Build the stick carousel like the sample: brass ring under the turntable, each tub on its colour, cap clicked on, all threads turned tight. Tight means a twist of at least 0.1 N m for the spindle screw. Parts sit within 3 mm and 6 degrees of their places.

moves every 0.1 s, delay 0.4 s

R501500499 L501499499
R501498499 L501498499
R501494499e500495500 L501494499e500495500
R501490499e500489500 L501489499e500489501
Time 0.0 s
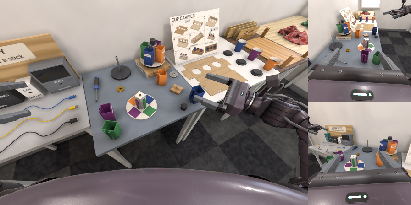C555 R541572319416507554554496584110e599609220 L402569304579529554553511416110e388505210

R501485499e500485499 L500485499e499485501
R501481499e500482500 L500481499e500482500
R500477499e501479501 L501476499e501479499
R500474499e502478503 L501473499e502478498
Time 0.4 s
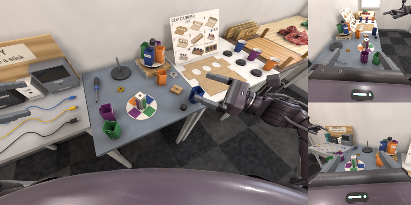C555 R541571319416507554554496584110e599609220 L402569304579529554553511416110e388505210

R501474499e502479503 L501474499e501479498
R501478499e500480501 L501477499e500480500
R501480499e500480500 L501479498e500480501
R501481499e499480499 L501481498e499480501
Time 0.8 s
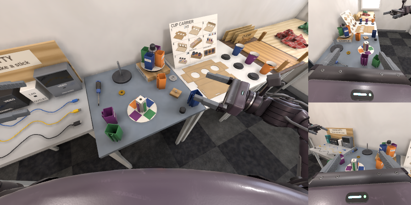C555 R541571319416507554554496584110e599610220 L402568304579529554553511416110e388506209

R501480498e499480499 L501481499e499480501
R501478498e500480500 L501479499e500480500
R501479499e501480500 L501479499e500480500
R501481499e500480500 L501480499e499480501
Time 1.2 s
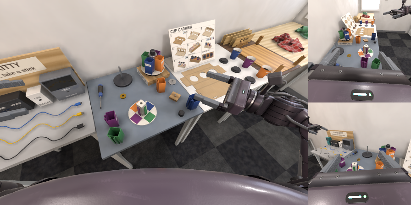C555 R541570319416507554554496584110e600609221 L402567304579529554553511416110e388506209

R501480499e500480500 L501479499e499480501
R501479499e500480501 L500478499e500480500
R501480499e500480500 L500479499e500480500
R501480499e500480500 L501480499e500480500
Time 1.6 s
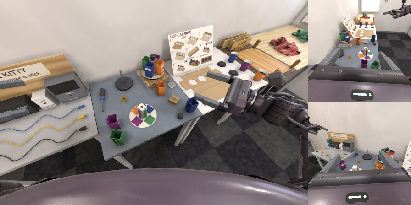C555 R541570319416507554554496584110e600609221 L402568304579529554553511416110e388506209

R501479499e500480500 L501480499e500480500
R501479499e500480500 L501479498e500480501
R501479499e500480500 L501479498e500480500
R501479498e500479500 L501479499e500480500
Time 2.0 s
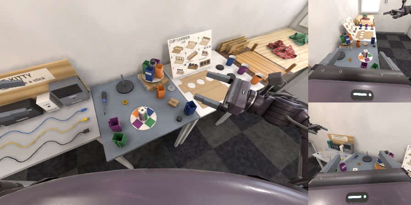C555 R541570319416507554554496584110e600608221 L402568304579529554553511416110e388505209

R501479498e500479500 L501479499e500480501
R500480499e500480499 L501480499e500480501
R500481499e500480500 L501480499e499480501
R501483499e499480498 L501482499e499480502
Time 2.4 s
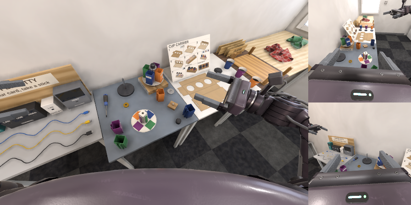C555 R541570319416507554554496584110e600608221 L402568304579529554553511416110e388505209

R502487499e497482496 L501486499e498482503
R501491499e498488498 L501491498e498488502
hold
L501498499
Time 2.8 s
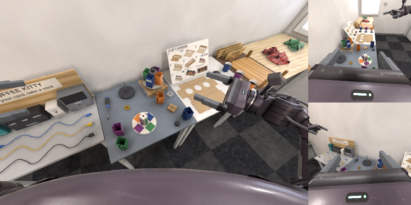C555 R541571319416507554554496584110e599608220 L402568304579529554553511416110e388505209

hold
hold
hold
R501499498 B502498500
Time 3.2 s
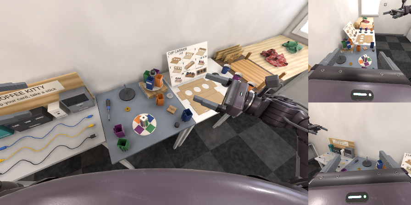C555 R541572319416507554554496584110e599609219 L402570304579529554553511416110e387505210

B509492500
B518483500
B528475500
B536468500
B541463500
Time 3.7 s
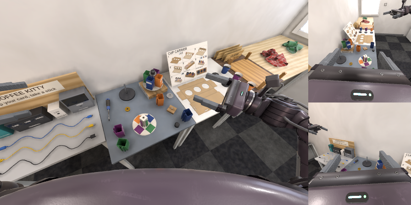C554 R541572319416507554554496584110e600609221 L402570304579528554553511416110e389505211

B544459501
B546458501
B546459500
B543461500
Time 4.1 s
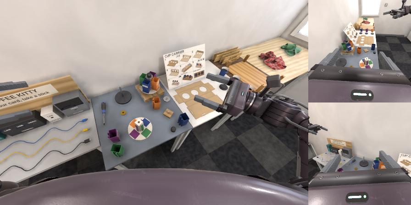C554 R542572319416507554554496584110e602609223 L403569304579529554553512416110e391505213

B538466500
B532471500
B524478500
B515486501
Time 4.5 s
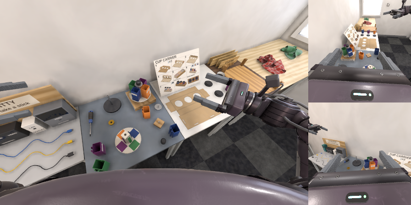C555 R541572319416507554554496584110e601609221 L402569304579529554553511416110e389505211

hold
hold
hold
hold
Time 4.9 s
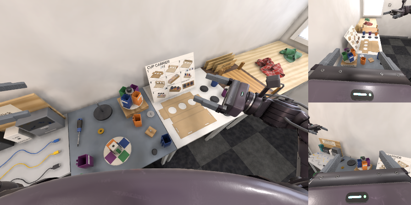C555 R541572318416507554554496584110e598609218 L402569303579529554553511416110e387505208

hold
hold
hold
hold
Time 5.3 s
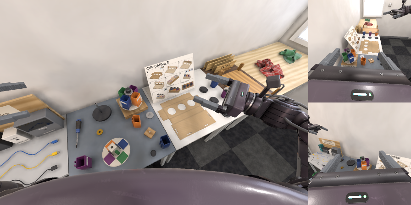C554 R541571318416507554554496584110e599609220 L402569303579528554553512416110e388505210

hold
hold
L501515503498494502497
L502532508496488505491
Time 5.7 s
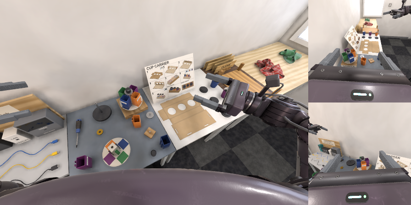C555 R541572319416507554554496584110e599609219 L402569304579529554553511416110e387505209

L503548511494483506500
L503558512492478507486
L502564511490476508500
L501565510489476507493
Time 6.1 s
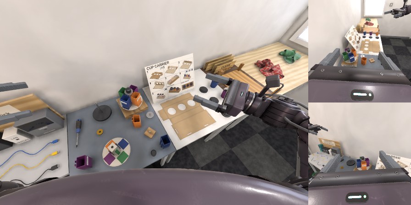C554 R541572319416507554554496584110e599609220 L402572305577530557556511418110e388504211

L501565510488476506500
L501565510488475505494
L501564510488475504500
L501564509488475502495
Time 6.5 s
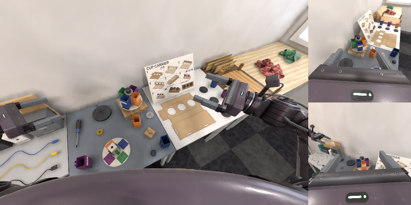C555 R541572319416507554554496584110e599609219 L403596310553544572578509437096e387502220

L501564509487475501500
L502564509487475500494
L503564508488475499500
L503563507488476498495
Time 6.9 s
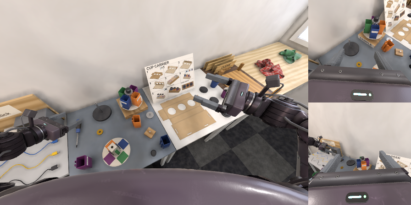C555 R541572319416507554554496584110e599609219 L403629316518562576596506472079e374523230

L503560507489476496500
L504556506490478496500
L504544504492483496500
L503529502495488497500
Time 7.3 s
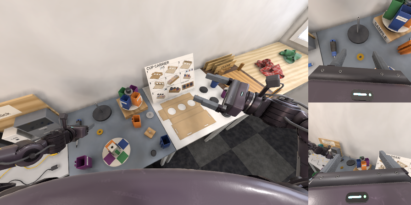C555 R541572319416507554554496584110e599609219 L404655319495575566600503504073e370547234

L502514500497494499500
L501504499499498500497
L500499499
hold
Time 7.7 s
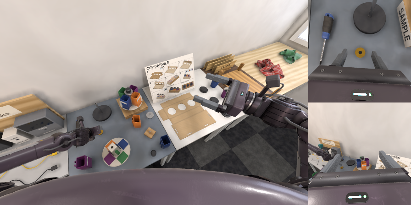C555 R541572318416507554554496584110e599609219 L405680322480585549593500537068e375576241

hold
hold
hold
hold
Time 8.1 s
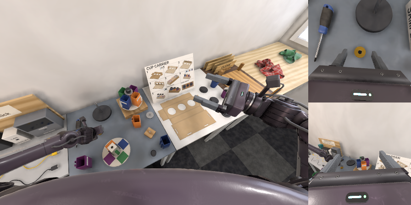C555 R541572318416507554554496584110e599609219 L406683322479586547592500540068e376577242

hold
hold
L500498499
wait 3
L501508501
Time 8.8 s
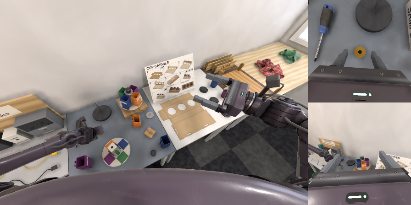C555 R541572318416507554554496584110e599609219 L406683322479586547592500540065e376577241

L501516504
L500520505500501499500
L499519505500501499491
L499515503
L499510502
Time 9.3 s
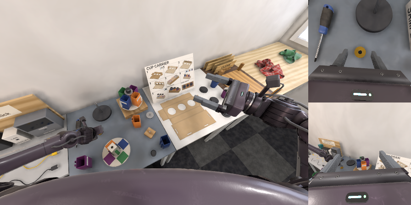C555 R541572319416507554554496584110e599609219 L406684323479586547592500540065e376578242

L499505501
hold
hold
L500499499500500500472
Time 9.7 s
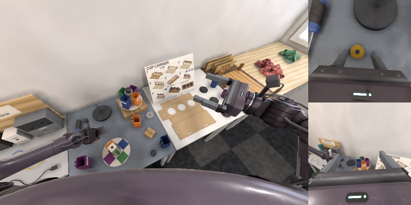C555 R541572318416507554554496584110e599609219 L405692325480586547592500539063e379584243

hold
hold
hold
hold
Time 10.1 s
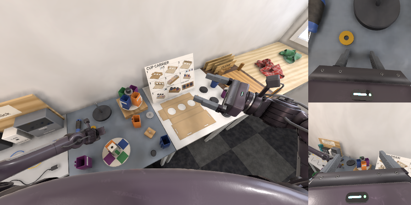C555 R541572318416507554554496584110e599609219 L405694325480586547592500539049e380585244

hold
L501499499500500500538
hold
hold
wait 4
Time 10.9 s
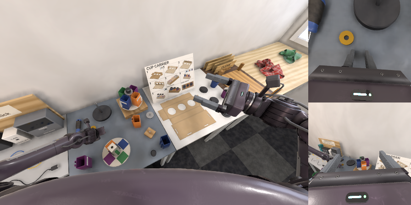C555 R541572318416507554554496584110e599609219 L405694325480586547592500539028e380585244

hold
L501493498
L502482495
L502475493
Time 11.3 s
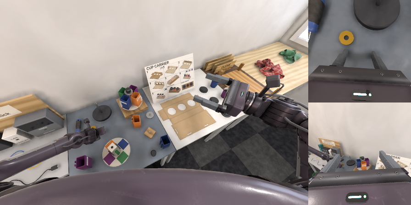C555 R541572318416507554554496584110e599609219 L405694325480586547592500539066e380585244

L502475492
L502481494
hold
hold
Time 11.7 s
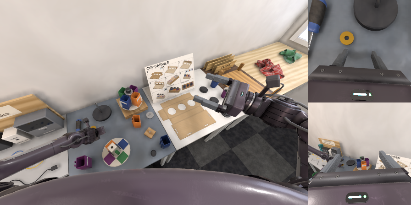C555 R541572318416507554554496584110e599609219 L406690325480586547592499539066e379582243

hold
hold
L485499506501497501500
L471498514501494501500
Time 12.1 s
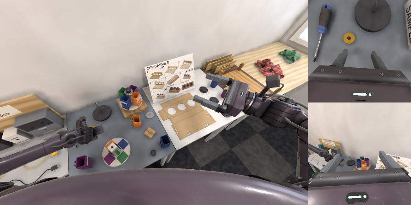C555 R541572319416507554554496584110e599609219 L406683323480586547592500539066e376577242

L468498516500494500500
L473499513500495500500
L484499507
hold
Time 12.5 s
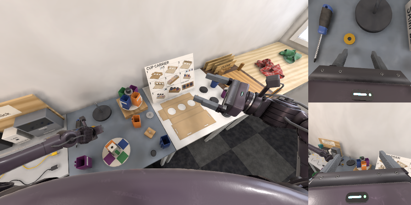C555 R541572319416507554554496584110e599609219 L404683324479586547591500541066e376577242

hold
hold
hold
L500499499
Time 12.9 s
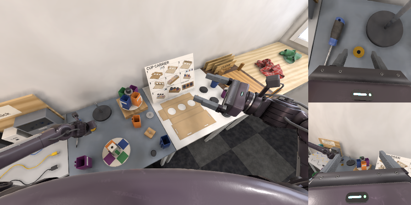C555 R541572318416507554554496584110e599609219 L393683329476586546588500547066e376577243

L499504500
L498512502
L498518503
L498520504500499500500
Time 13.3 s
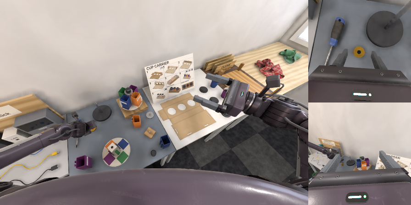C555 R541572318416507554554496584110e599609219 L392682330475585546588500547066e376577243

L499517504500499500490
L499513503500500500500
L499508501
hold
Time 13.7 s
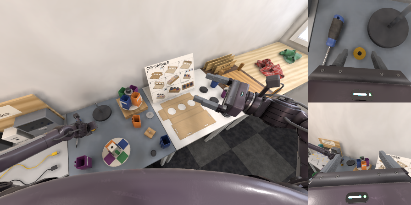C555 R541572318416507554554496584110e599609219 L391689331475586545588500548066e378580244

hold
hold
L500499499500500500472
hold
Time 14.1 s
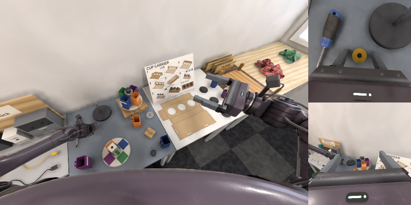C555 R541572318416507554554496584110e599609219 L391694332475586545588500548058e380585246

hold
hold
hold
hold
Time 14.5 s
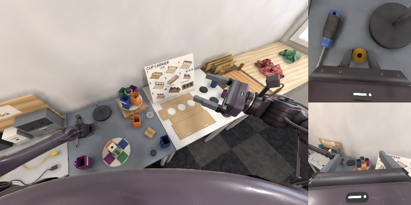C555 R541572318416507554554496584110e599609219 L391694332475586545588500548041e380585246

L501486500
L501472501
L502461505500501500500
L504454510500502500500
L506450520500504500500
L508451528500505500500
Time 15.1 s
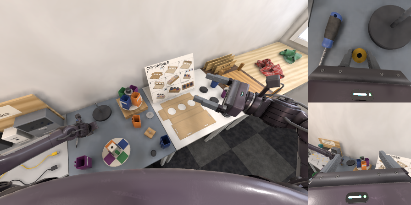C555 R541572318416507554554496584110e599609219 L391688332475586545588500548041e379582245

L509453534500506500500
L511458538500506500500
L512473542500506500500
L512488543500505500500
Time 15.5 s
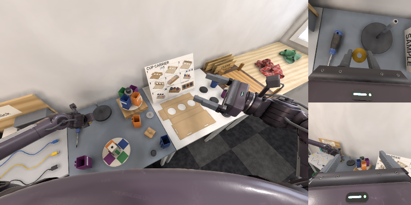C555 R541572318416507554554496584110e599609219 L393670339477586546590500544041e376575245

L509502532500504500500
L506510517
L503508506
hold
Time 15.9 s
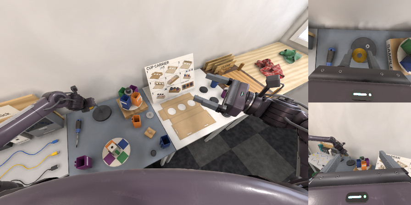C555 R541572318416507554554496584110e599609219 L398656359482586548594500535041e380579256

hold
L500499498
hold
L501501499
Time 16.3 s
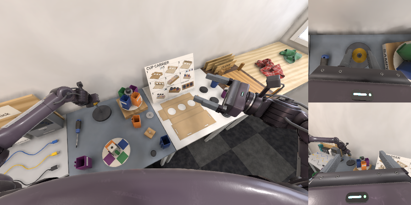C555 R541572318416507554554496584110e599609218 L399659364483586548594500533041e383582260

L501502499
L501503499
L501504498
L501505498
